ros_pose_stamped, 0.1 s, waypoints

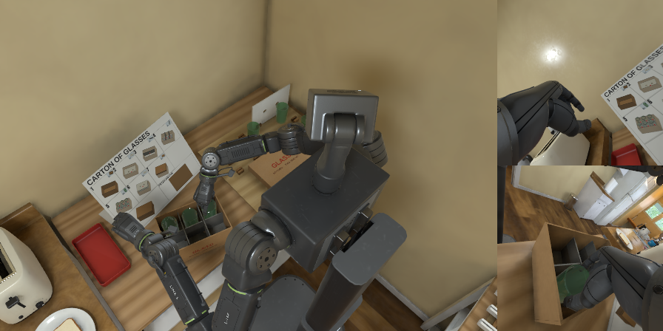R 437 93 965, 0 -1 -100, -49 87 0, 35, tips 12 5 105, 12 69 105, 5 38 52, -9 35 48, -18 35 43. L 473 378 1157, 69 14 -71, -69 -15 -71, 9, tips 13 -24 104, 13 -55 105, 6 -37 62, -9 -34 56, -18 -33 50. Base. Camera -174 449 2173, 44 -40 -81, -67 -74 0
right_pose: {position: {x: 0.4373, y: 0.0932, z: 0.9652}, orientation: {x: 0.251, y: -0.968, z: 0.002, w: 0.003}}
right_gripper: {position: 0.0354}
right_thumb: {thumb_x: 0.0123, thumb_y: 0.0055, thumb_z: 0.1045}
right_index: {index_x: 0.0123, index_y: 0.0689, index_z: 0.1051}
right_middle: {middle_x: 0.0055, middle_y: 0.0381, middle_z: 0.0522}
right_ring: {ring_x: -0.0088, ring_y: 0.0350, ring_z: 0.0475}
right_little: {little_x: -0.0182, little_y: 0.0346, little_z: 0.0431}
left_pose: {position: {x: 0.4729, y: 0.3781, z: 1.1571}, orientation: {x: -0.717, y: 0.582, z: -0.243, w: 0.297}}
left_gripper: {position: 0.0088}
left_thumb: {thumb_x: 0.0128, thumb_y: -0.0243, thumb_z: 0.1042}
left_index: {index_x: 0.0130, index_y: -0.0547, index_z: 0.1050}
left_middle: {middle_x: 0.0055, middle_y: -0.0367, middle_z: 0.0624}
left_ring: {ring_x: -0.0087, ring_y: -0.0336, ring_z: 0.0556}
left_little: {little_x: -0.0178, little_y: -0.0331, little_z: 0.0498}
base: {forward: 0.0000, left: 0.0000, turn_left: 0.000}

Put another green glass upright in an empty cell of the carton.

right_pose: {position: {x: 0.4375, y: 0.0935, z: 0.9567}, orientation: {x: 0.254, y: -0.967, z: 0.000, w: 0.004}}
right_gripper: {position: 0.0206}
right_thumb: {thumb_x: 0.0127, thumb_y: 0.0204, thumb_z: 0.1036}
right_index: {index_x: 0.0135, index_y: 0.0561, index_z: 0.1039}
right_ring: {ring_x: -0.0080, ring_y: 0.0343, ring_z: 0.0481}
right_little: {little_x: -0.0177, little_y: 0.0337, little_z: 0.0439}
left_pose: {position: {x: 0.4731, y: 0.3783, z: 1.1568}, orientation: {x: -0.717, y: 0.582, z: -0.243, w: 0.297}}
left_gripper: {position: 0.0097}
left_thumb: {thumb_x: 0.0127, thumb_y: -0.0235, thumb_z: 0.1043}
left_index: {index_x: 0.0127, index_y: -0.0548, index_z: 0.1050}
left_middle: {middle_x: 0.0055, middle_y: -0.0368, middle_z: 0.0626}
left_ring: {ring_x: -0.0087, ring_y: -0.0335, ring_z: 0.0556}
left_little: {little_x: -0.0183, little_y: -0.0331, little_z: 0.0490}
base: {forward: 0.0006, left: 0.0000, turn_left: 0.000}
